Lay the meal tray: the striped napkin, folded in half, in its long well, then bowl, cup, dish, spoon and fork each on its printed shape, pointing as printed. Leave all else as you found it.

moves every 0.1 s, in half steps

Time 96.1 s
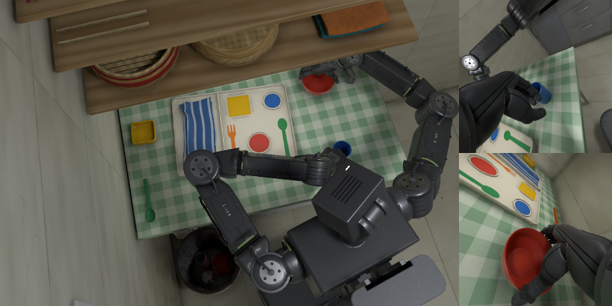C569 R554864454500600500401500517080t513478597i518603596m503597601r490596599l476591583e632825402 L557842365500600500434500425014t513474605i517447605m503447605r489447602l477445592e466794349

Ri500497502m500499500r500498501l500501500
Rt500508503i500494503m500497500r500497501
Rt500514504i500491504m500494501r500496501
Rt500514505
Rt500514505i499490505m500492503l500499501
R499488496t499514505
R495470491
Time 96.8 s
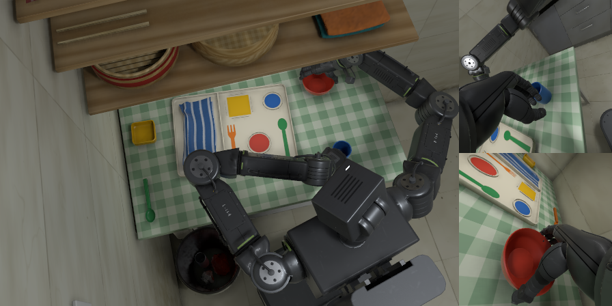C569 R554864454500600500401500517080t513481599i518600598m503596602r489594600l476590584e632825402 L557842365500600500434500425014t513474605i517447605m503447605r489447602l477445592e466794349

R477454475r501498501
R451450446501502502500
R427458417
R409472398500504500500e475496512
R398484387500506500500e463500515
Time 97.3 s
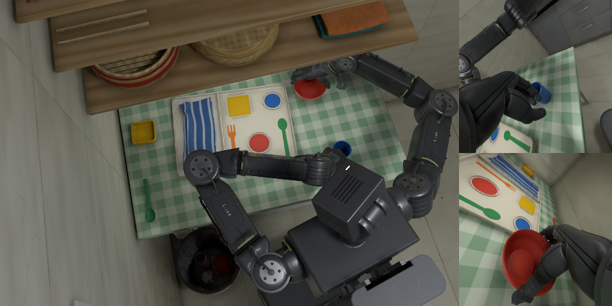C569 R544856443500600501402500518080t513481599i518600598m503595603r489595600l476590584e630823403 L557842365499600500434500425014t513474605i517447605m503447605r489447602l477445592e466794349

R393494381500506500500t498515505i499492503r501496501
R393498379499506503500
R393502379499506503500
R394502382499506503500
R398504387500506500500m501494501r501498501
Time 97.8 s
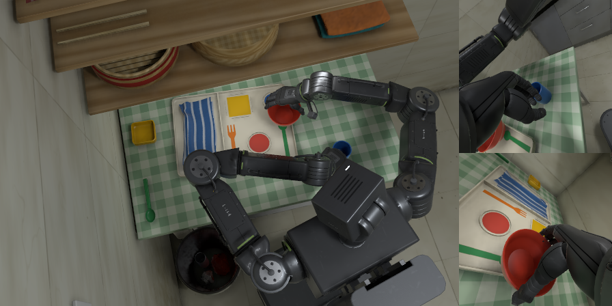C569 R522856419500600500403500523080t512480599i518599598m503595603r490594600l476590584e617826407 L557842365499600500434500425014t513474605i517447605m503447605r489447602l477445592e466794349

R409504398
R422506410500504500500e418510504
R438506428e436492506
R456510446e455486505
R471510464
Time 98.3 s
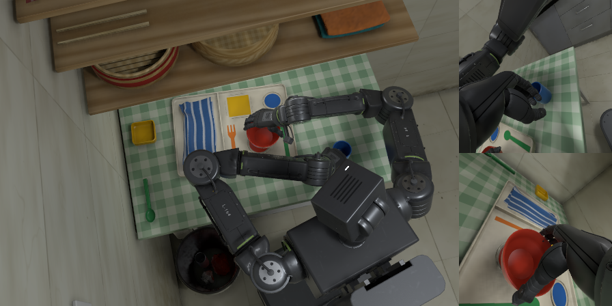C569 R506858402500600500403500526080t512481599i518600598m503595602r490594600l476590584e601827408 L557842365500600500434500425014t513474605i517447605m503447605r489447602l477445592e466794349

hold
hold
hold
Rt500515504i498492503r501496501
hold
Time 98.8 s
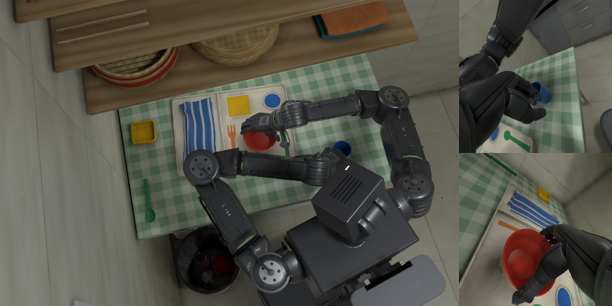C569 R504859400500600500403500526080t513481599i518600598m503596602r490594600l476590584e599826408 L557842365500600500434500425014t513474605i517447605m503447605r489447602l477445592e466794349

hold
R497504499499500503500t498513504i498491504m501492502
R496510500
R496516500497500503500
R496518500
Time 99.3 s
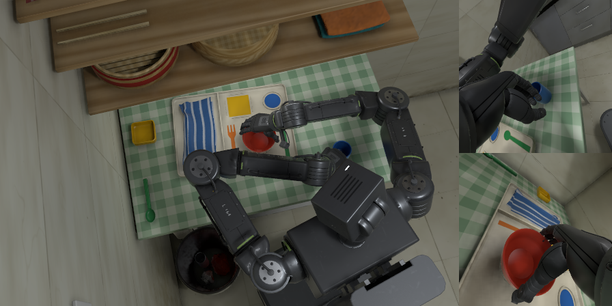C569 R503861400499600499403499526080t513482599i517600598m503596602r490594600l476590584e600827408 L557842365500600500434500425014t513474605i517447605m503447605r489447602l477445592e466794349

R497516499
R497512499
hold
Rt497512504r501497501
hold
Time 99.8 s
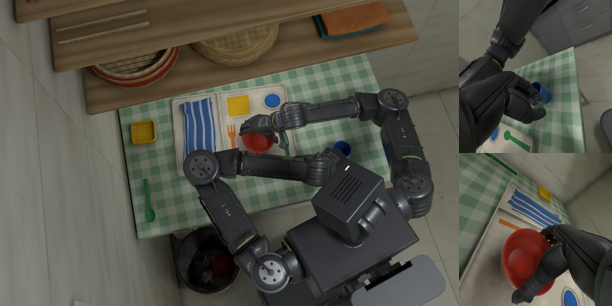C569 R503863401498600499403499526080t513481599i517600598m503596602r490594600l476590584e600829408 L557842365500600500434500425014t513474605i517447605m503447605r489447602l477445592e466794349

R501500497
hold
R501500497
Rt498506502i499495502m501496501r501498501 Lt500506500i500495500m500494500r500494500l500494500
R501502497t501500500i500500501m500500501r500500501 Lt500511500i500489500m500489500r500490500l500490500
Rt500499499i500501499m500501499r500501499l500501499 Lt500516500i500484500m500485500r501488500l500485500
Rt500498499i500501499m500501499r500501499l500502498 Lt500518500i500483500m500483500r500484500l500483499
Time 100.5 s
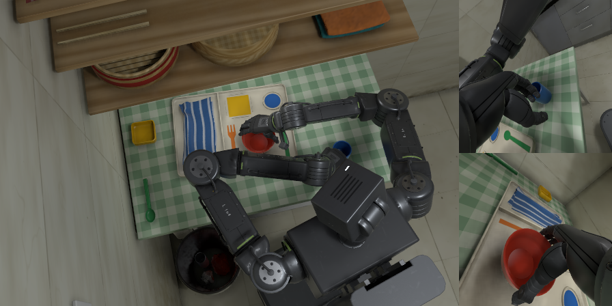C569 R503863400498600499403499526080t513480598i518602597m503597602r489596600l476590585e600829408 L557842365500600500434500425034t513484605i517437605m503437605r489438602l477435592e466794349

Rt499498499i500501498m500502498r500502498l500503498 Lt500518500i500482500m500482500r500484501l500484497
R499500498t498497498i500502498m500503498r500503498l499505496 Lt500516500i500485500m500484500r500484500l500487496
R505492502t500493494i500508493m500510492r500510492l500509493 Lr500488500
R518476508t499492492m500510491r500509493l499511490 Lr500493499
R545464521500504500500t501495495i500505496m500507494r500509494
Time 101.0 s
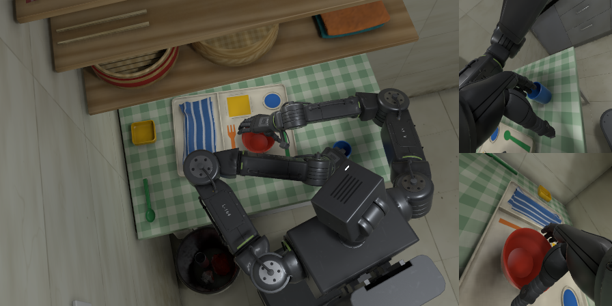C569 R504862401498600499403499526080t512472592i518608591m503606595r489604593l476597578e601829408 L557842365500600500434500425076t512505605i518417605m503416606r489417603l477417588e466794349

R577464539501508502500i500500501r500505497
R607470555501514502500i500498501l499503496
R629478568501518502500
R640484572501522502500e640470473 L505504509500498500500
R645488574503522501500e644466461 L515512527500492500500
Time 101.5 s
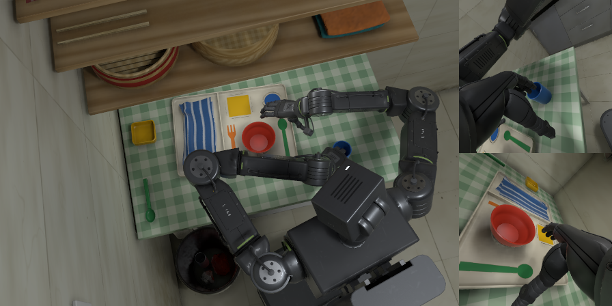C569 R525857412497600499406497535080t513470591i518608591m503608593r489609590l475602574e622824406 L557842366500600500434500425076t512505605i518416605m503416606r489416602l477416588e466794349

R642488573503522503500e636462451 L527524552500478500500
R639490570503522501500 L537536574500460500500e566496537
R628492564503518501500 L542542585502450499500e580492540
R610492556502514499500 L542542585502448499500e582512539
R588494545500510500500 L535538572502458499500e566532532
